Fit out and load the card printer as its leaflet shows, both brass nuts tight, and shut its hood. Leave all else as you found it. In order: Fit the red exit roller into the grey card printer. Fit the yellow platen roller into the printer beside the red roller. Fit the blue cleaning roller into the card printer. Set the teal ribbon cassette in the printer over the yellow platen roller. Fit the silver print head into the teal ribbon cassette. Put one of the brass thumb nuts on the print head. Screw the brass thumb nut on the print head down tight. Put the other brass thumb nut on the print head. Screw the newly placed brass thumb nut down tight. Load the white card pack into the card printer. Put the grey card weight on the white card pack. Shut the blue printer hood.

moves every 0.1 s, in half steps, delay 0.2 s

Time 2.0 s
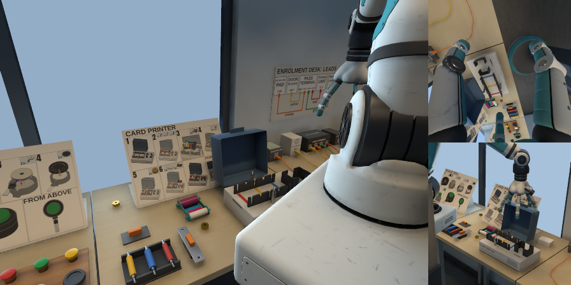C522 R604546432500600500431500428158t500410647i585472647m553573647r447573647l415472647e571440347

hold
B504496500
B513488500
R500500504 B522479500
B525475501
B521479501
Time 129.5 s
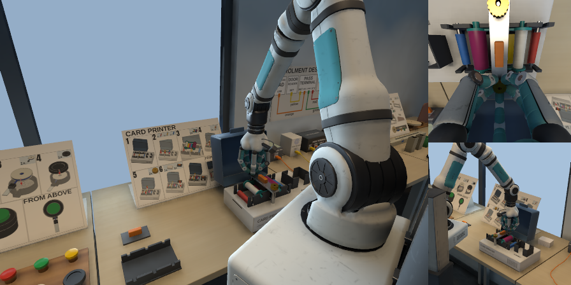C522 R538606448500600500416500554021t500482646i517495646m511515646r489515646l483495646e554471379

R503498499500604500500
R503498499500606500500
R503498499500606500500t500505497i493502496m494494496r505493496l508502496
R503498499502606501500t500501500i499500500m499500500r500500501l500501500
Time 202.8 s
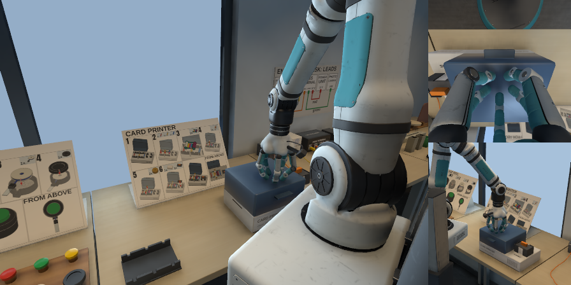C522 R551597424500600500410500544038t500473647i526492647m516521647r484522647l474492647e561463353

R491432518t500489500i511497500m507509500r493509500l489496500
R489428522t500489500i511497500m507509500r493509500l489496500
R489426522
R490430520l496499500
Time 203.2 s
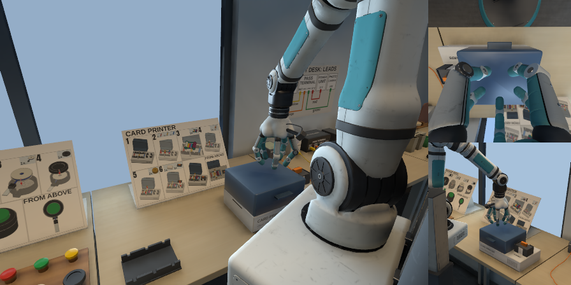C522 R550584427500600500410500544063t500460647i537488647m523532647r477532647l462488647e562462345

R494456513
R497484505
hold
hold
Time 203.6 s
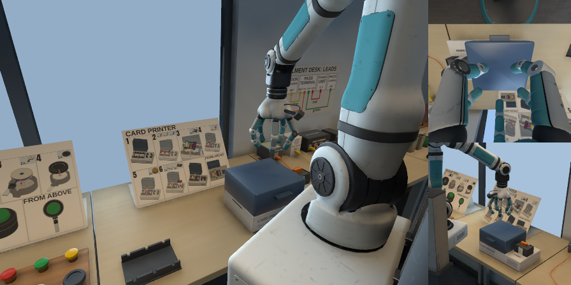C522 R548572430500600500410500544075t500454647i543486647m527536647r473537647l457486647e562462341

hold
R503500499
hold
R503500499
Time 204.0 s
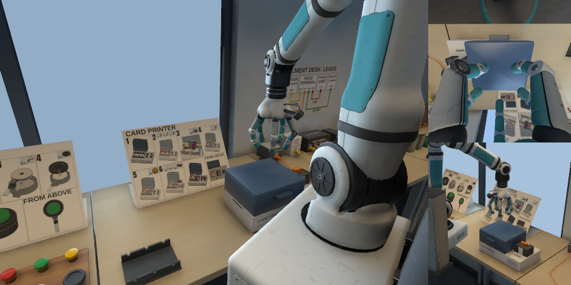C522 R548572430500600500410500544075t500454647i543486647m527537647r473537647l457486647e562462341

hold
hold
hold
hold
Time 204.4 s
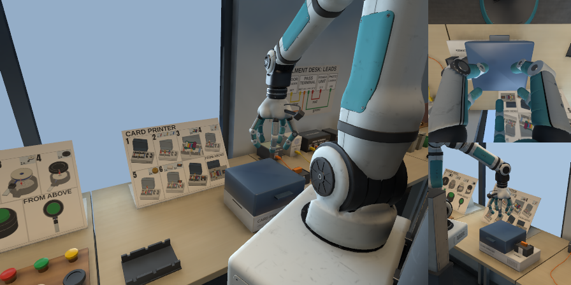C522 R548572430500600500410500544075t500454647i543486647m527537647r473537647l457486647e562462341

done
